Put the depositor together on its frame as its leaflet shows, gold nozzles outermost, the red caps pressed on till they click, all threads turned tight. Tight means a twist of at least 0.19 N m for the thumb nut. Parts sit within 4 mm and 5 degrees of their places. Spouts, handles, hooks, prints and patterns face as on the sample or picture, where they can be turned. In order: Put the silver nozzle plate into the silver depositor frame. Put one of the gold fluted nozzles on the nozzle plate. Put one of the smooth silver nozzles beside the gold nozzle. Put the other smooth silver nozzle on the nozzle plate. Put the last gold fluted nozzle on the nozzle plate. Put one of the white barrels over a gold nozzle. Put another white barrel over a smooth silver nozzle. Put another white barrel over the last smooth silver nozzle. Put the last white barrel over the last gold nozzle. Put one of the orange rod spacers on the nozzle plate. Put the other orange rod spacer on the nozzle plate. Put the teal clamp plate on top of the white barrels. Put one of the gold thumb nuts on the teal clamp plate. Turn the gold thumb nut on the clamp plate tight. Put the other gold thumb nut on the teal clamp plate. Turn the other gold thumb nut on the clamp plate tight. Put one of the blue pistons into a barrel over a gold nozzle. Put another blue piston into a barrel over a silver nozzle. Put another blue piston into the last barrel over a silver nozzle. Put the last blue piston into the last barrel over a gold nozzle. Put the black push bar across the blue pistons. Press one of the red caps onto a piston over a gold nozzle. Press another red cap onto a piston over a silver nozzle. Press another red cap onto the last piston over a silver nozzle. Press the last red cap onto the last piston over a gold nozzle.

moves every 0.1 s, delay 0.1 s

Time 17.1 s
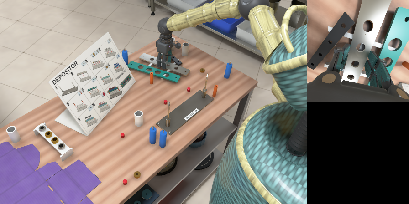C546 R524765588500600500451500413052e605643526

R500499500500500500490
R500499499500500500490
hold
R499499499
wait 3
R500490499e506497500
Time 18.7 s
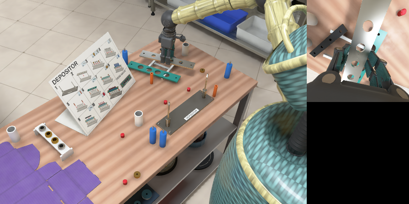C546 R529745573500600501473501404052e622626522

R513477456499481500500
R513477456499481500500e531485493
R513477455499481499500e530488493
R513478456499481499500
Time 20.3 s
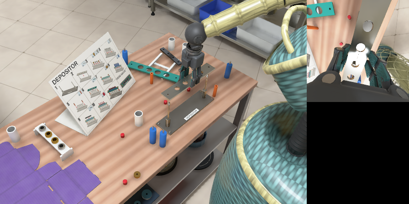C546 R549721503500600500570500429052e658613511

hold
hold
hold
R500505500
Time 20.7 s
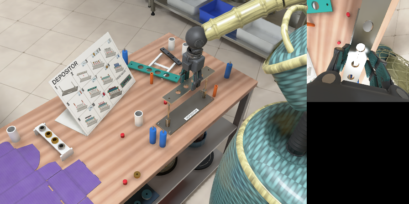C546 R550723503500600500571500430052e658613511

R500511500
R500513500
R500511499
R500509499
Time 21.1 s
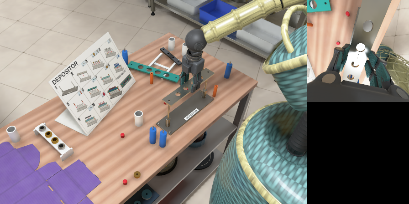C546 R550728503500600500571500430052e656614513

R500509499
R500510500e499507504
R500509500e500508504
Re500504502
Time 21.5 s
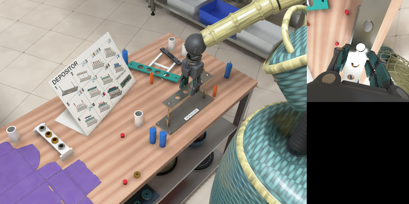C546 R550732503500600500571500430052e655617514

R500500499
hold
hold
R500507500
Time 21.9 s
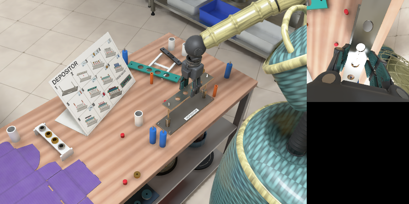C546 R550733503500600500571500430052e655617514

R500516500
R499525499
R499529499
R500530499500500501500e489513508
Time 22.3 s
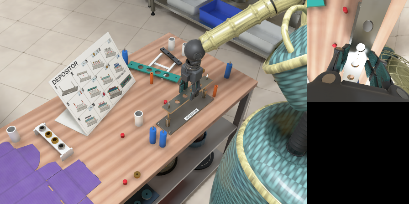C546 R550742503500600500571500430052e649619517

R500527500
R500519500
R500511499
R500504499
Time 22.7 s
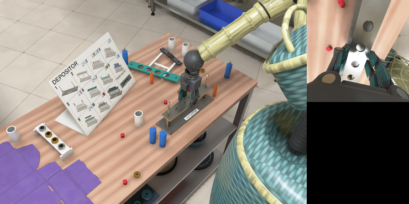C546 R550752503499600499571500430052e646623519

hold
hold
R500500499500500500514
hold
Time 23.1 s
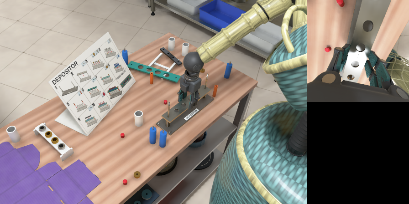C546 R550753503499600500571500430052e645623519

hold
hold
hold
hold
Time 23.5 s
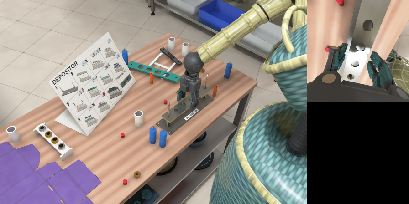C546 R550753503499600500571500430066e645623519

R499491499
R498481498
R496470496500501500500e510491494
R492463494500503500481
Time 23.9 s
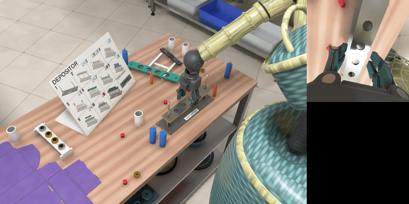C546 R549748503499600500571500430066e648620517

R485459489500505500500
R477459483500508499500e485475491
R469463478500510499500
R465469475499512500500
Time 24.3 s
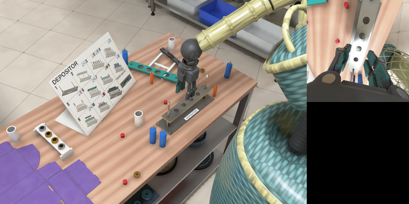C546 R542730497499600500564500423047e642610513

R461476474499513500500e459475491
R458480474500514500500e453478490
R456486473500515500500e450480488
R455489473500515500500e449482486
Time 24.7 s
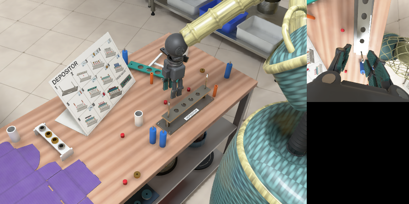C546 R524720486500600500547500412047e622599509

R454492474500515501500e448485485
R453494475499515501500e448488484
R453497476499515501500e448491483
R452499477500516501500e449494482
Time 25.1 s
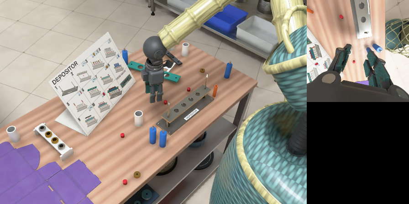C546 R504717475500600500526500403047e599593502

R451501478500516501500e449497481
R451502479500515501500e450499479
R451503480500515501500e452502479
R450503481500516501500e453504478
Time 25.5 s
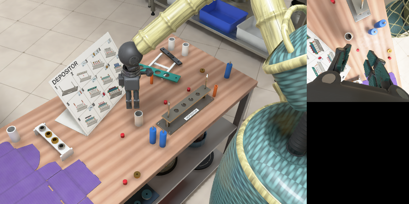C546 R483718466500600500503500400047e576593493

R450503483500516500500e454506477
R450503484500515500500e456508477
R449504485500515501500e458510477
R449504486500515501500e459512476
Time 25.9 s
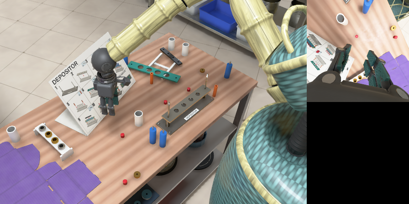C546 R461719458501600500479500402047e556596483

R449504488500516501500e460515476
R448504489500516501500e461517476
R448506490500515501500e462520476
R449509491501515501500e462524475
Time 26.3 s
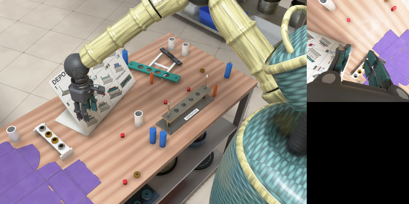C546 R438721452501600499457500410047e538604472

R451515493501514501500
R452520494500514501500
R456527496500513501500
R461534498501511501500
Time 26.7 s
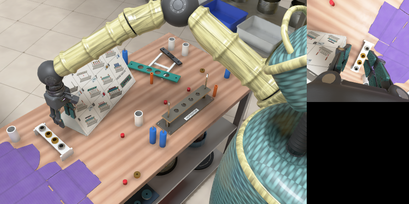C546 R417728449501600499438500421047e522619462

R471540499501508501500e475540486
R482540500501505501500e482536493
R491532502
R497522502
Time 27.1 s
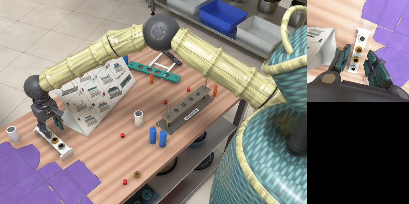C546 R405745448501600499430500428047e513634457

R500511502
hold
hold
hold
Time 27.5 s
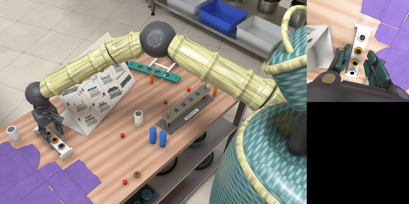C546 R405749448500600500430500428047e512636457

hold
hold
R500500501
hold
R500500501500501500500
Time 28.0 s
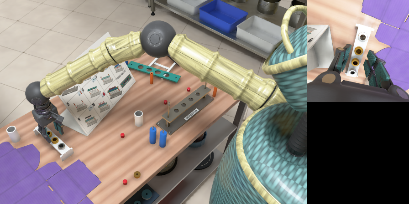C546 R405749449500600500430500428047e512636457

hold
hold
hold
R501505498
R501511496
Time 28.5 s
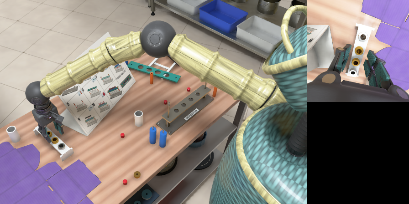C546 R405750449500600500430500429047e512636457

R500517496
R500518498
R501515499
R500509500
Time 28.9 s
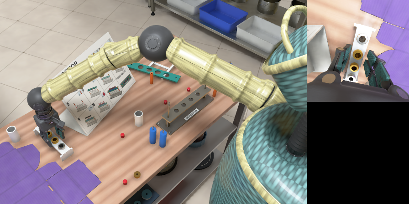C546 R405757447500600500430500429047e510640456

R500504500
hold
hold
R500500500500499501460
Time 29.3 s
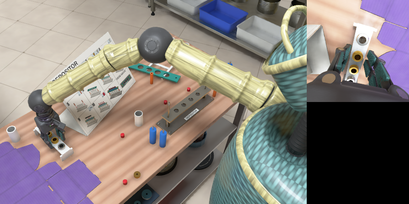C546 R405758447500600500430500429047e510641456

R500500500500499501460
R500499500500500500460
R500499500500501500466
R500500500500500500500
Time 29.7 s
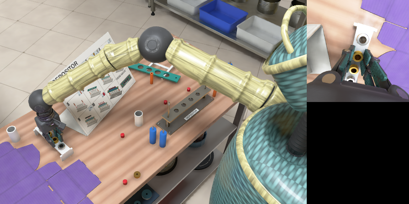C546 R405758447499600500430500429026e510641456

hold
hold
hold
R500491500
R501482500
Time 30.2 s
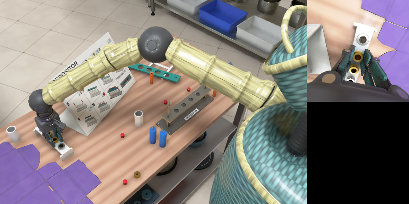C546 R405758448500600500430500428026e511640456

R501473500e506485504
R502468500
R508464502500497499500
R516462505500494499500
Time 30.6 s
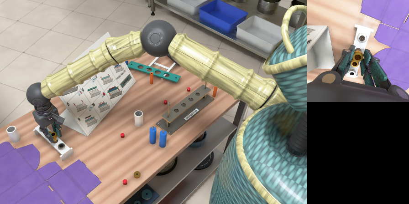C546 R406746448499600500431500428026e514631458

R527463509500491500500
R538468512499488500500e532463526
R545474514499485499500e537467531
R547480516500483499500e538471531
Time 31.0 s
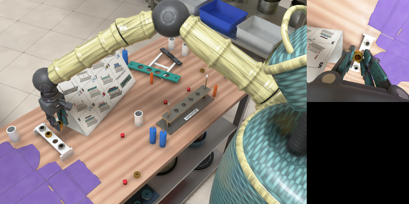C546 R419731452499600500443500418026e528614467

R548485516500483499500
R550488516499483499500
R551490517499483499500e541482529
R551491517500482499500e542484528
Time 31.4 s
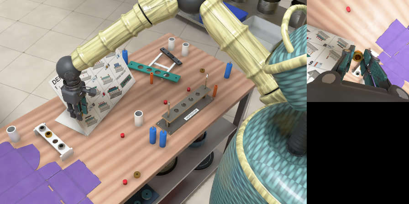C546 R440724459499600500465499406026e545604479

R551492517500482499500e543486527
R551492516500482499500e544488526
R551492517500483499500e545490525
R551492517500483499500e546492524
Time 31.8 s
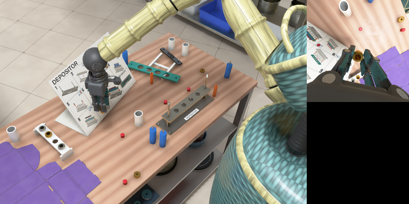C546 R462721466499600500491500400026e565598490

R550492517500482499500e548494524
R550492516500482499500e549496522
R551492516500483499500e551498521
R552492517500483499500e553500519
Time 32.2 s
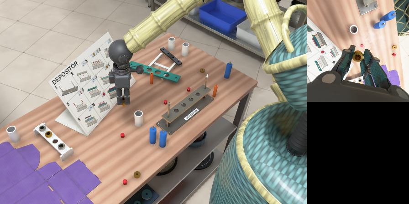C546 R484717473499600500517500401026e587595500

R551492518500482499500e555502518
R550493517500482499500e555505517
R551495516500482498500e556508516
R551499516500483499500e556511514
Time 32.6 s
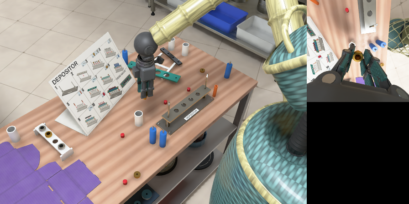C546 R506713480499600500542500409026e612597507

R551507517500483499500e554515513
R548515516500483499500e549519512
R541527514500486499500e537522512
R533537511501488499500e524523512
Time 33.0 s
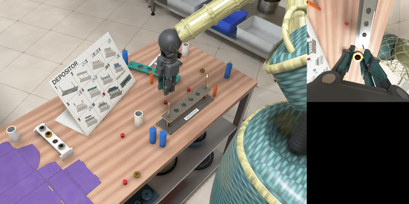C546 R527718487499600499564500423026e633605512

R522543507501492499500e508521511
R513543504500496499500e496519510
R506533502500498500500e492512507
R503521500e494508505
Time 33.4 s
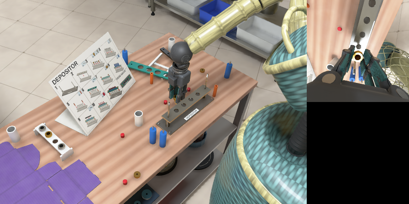C546 R536735490500600499571499430026e633613516

R502509499e497504502
R500502499e498501500
Re499501500
hold
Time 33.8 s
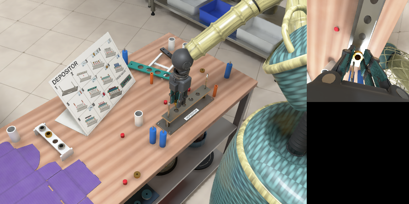C546 R536739490500600500571500430026e633614517

R500501500
R500507499
R500512499
R499512499
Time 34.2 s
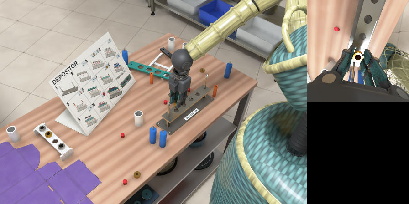C546 R536741489500600500571500430026e631615517

R499511499
R500513500
R500517500e492509504
R500516500e491509503
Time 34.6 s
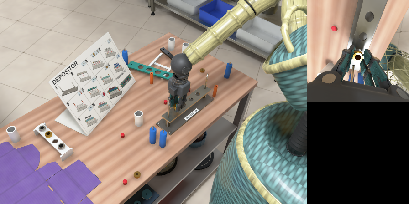C546 R536747489500600500571500430026e628617519

R500511500e494507502
R500505499
R500501499
hold
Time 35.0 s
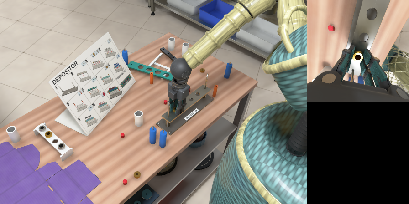C546 R536751489500600500571500430026e626619519

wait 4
R500500499
hold
hold
R499500499500500499517
hold
hold
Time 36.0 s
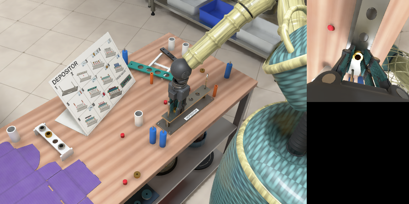C546 R536751489500600500571499430040e625619519

hold
hold
hold
R500491500
R500481500
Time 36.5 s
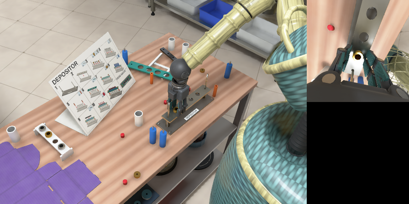C546 R536751489501600500571499430043e626618519

R500472499e515489495
R500466499e519489494
R500463499e519487493
R497463498500500500504e515485492
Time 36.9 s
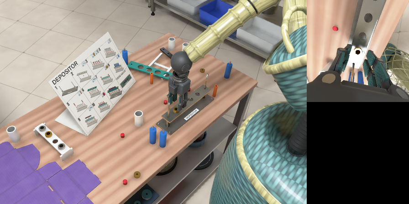C546 R536738489500600500571500430043e634613516

R489464495e503484492
R479466491e490483492
R466475486e470483492
R456486482e454485492
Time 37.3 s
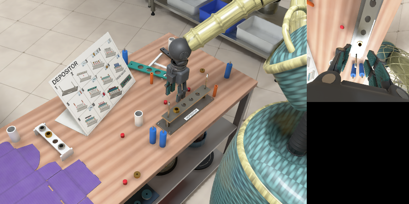C546 R530723487500600500571500430047e629606513

R452495480e446489492
R451500480e445494492
R451504479e444499492
R451508479e445502491
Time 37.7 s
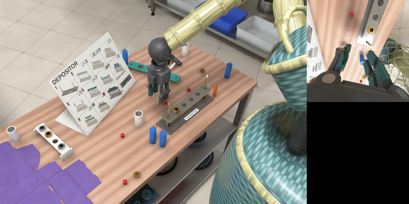C546 R509721478501600500571499430047e605602509

R451510480e446505489
R451511480e448507488
R452512480e450509487
R452513480e450512486
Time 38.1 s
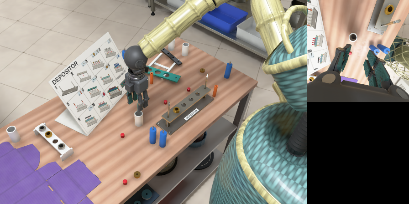C546 R488726469501600500571499430047e581605504

R452514481e452514485
R452515481e454516484
R452515481e455517483
R452515481e457518482
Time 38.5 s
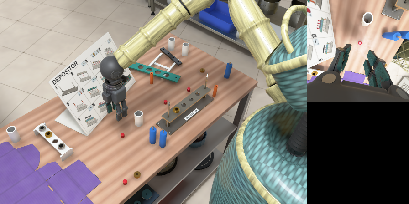C546 R467732461501600500571499430047e560612497

R452515481e457520480
R453516481e459522479
R453515481e461523478
R453515481e462524477
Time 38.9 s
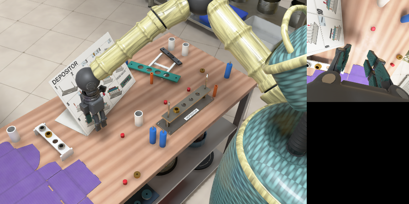C546 R446738452501600499571499430047e541621488

R452516481e462526475
R453516482e464528474
R455515483e467527473
R460513485e471525474
